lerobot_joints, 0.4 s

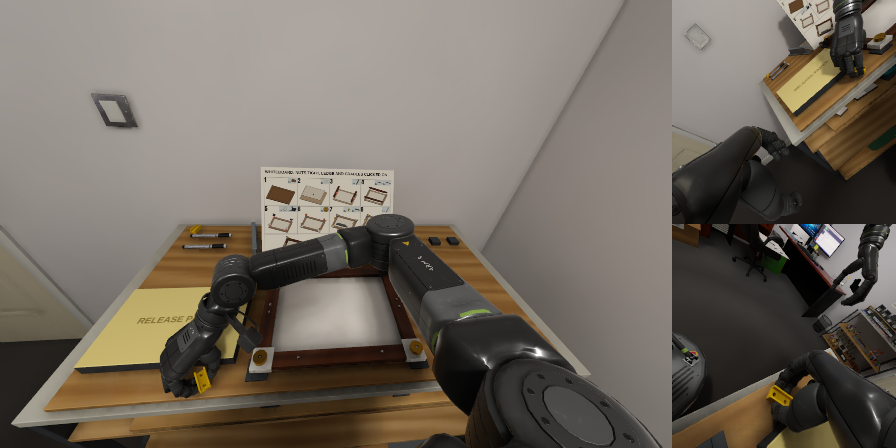R joints 85 32 -91 107 92 -51 -23, 401 11 29, 0 0 -100, -5 100 0, 17, tips 15 30 125, 24 63 126, 6 63 126, -10 40 66, -21 39 60. L joints 90 88 -79 116 99 -58 -11, 422 350 135, 0 0 -100, -79 61 0, 51, tips 15 -13 124, 24 -80 126, 6 -80 126, -10 -40 66, -21 -39 60. Torso joints 229. Base. Head -38 30. Camera 115 -54 534, 63 -53 -57, -61 -79 6
{"right_j1.pos": 84.6, "right_j2.pos": 32.2, "right_j3.pos": -90.9, "right_j4.pos": 106.6, "right_j5.pos": 92.3, "right_j6.pos": -51.1, "right_j7.pos": -23.0, "right_grip.pos": 18, "right_thumb_x.pos": 15.2, "right_thumb_y.pos": 30.3, "right_thumb_z.pos": 124.7, "right_index_x.pos": 23.8, "right_index_y.pos": 62.9, "right_index_z.pos": 125.9, "right_middle_x.pos": 6.4, "right_middle_y.pos": 62.7, "right_middle_z.pos": 126.0, "right_ring_x.pos": -9.7, "right_ring_y.pos": 40.2, "right_ring_z.pos": 66.1, "right_little_x.pos": -21.3, "right_little_y.pos": 39.3, "right_little_z.pos": 59.9, "left_j1.pos": 90.0, "left_j2.pos": 87.7, "left_j3.pos": -78.9, "left_j4.pos": 116.0, "left_j5.pos": 98.5, "left_j6.pos": -58.3, "left_j7.pos": -10.7, "left_grip.pos": 53, "left_thumb_x.pos": 14.9, "left_thumb_y.pos": -13.3, "left_thumb_z.pos": 124.0, "left_index_x.pos": 23.7, "left_index_y.pos": -79.5, "left_index_z.pos": 125.6, "left_middle_x.pos": 6.2, "left_middle_y.pos": -79.6, "left_middle_z.pos": 125.6, "left_ring_x.pos": -10.2, "left_ring_y.pos": -40.4, "left_ring_z.pos": 65.6, "left_little_x.pos": -21.2, "left_little_y.pos": -39.2, "left_little_z.pos": 59.7, "t1.pos": 228.7, "forward.pos": 0.0, "left.pos": 0.0, "turn_left.pos": 0.0, "pan.pos": -38.1, "tilt.pos": 30.0}

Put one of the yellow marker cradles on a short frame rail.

{"right_j1.pos": 84.6, "right_j2.pos": 32.2, "right_j3.pos": -90.9, "right_j4.pos": 106.6, "right_j5.pos": 92.3, "right_j6.pos": -51.1, "right_j7.pos": -23.0, "right_grip.pos": 0, "right_thumb_x.pos": 20.1, "right_thumb_y.pos": 69.7, "right_thumb_z.pos": 104.8, "right_index_x.pos": 20.7, "right_index_y.pos": 43.0, "right_index_z.pos": 117.8, "right_middle_x.pos": 5.6, "right_middle_y.pos": 44.1, "right_middle_z.pos": 115.7, "right_ring_x.pos": -9.7, "right_ring_y.pos": 40.2, "right_ring_z.pos": 61.5, "right_little_x.pos": -20.4, "right_little_y.pos": 39.3, "right_little_z.pos": 56.5, "left_j1.pos": 90.0, "left_j2.pos": 87.7, "left_j3.pos": -78.9, "left_j4.pos": 116.0, "left_j5.pos": 98.5, "left_j6.pos": -58.3, "left_j7.pos": -10.7, "left_grip.pos": 54, "left_thumb_x.pos": 14.8, "left_thumb_y.pos": -13.3, "left_thumb_z.pos": 124.0, "left_index_x.pos": 23.7, "left_index_y.pos": -78.9, "left_index_z.pos": 125.6, "left_middle_x.pos": 6.1, "left_middle_y.pos": -78.9, "left_middle_z.pos": 125.6, "left_ring_x.pos": -10.3, "left_ring_y.pos": -40.5, "left_ring_z.pos": 65.3, "left_little_x.pos": -20.8, "left_little_y.pos": -39.3, "left_little_z.pos": 59.8, "t1.pos": 228.7, "forward.pos": 0.0, "left.pos": 0.0, "turn_left.pos": 0.0, "pan.pos": -37.9, "tilt.pos": 30.0}
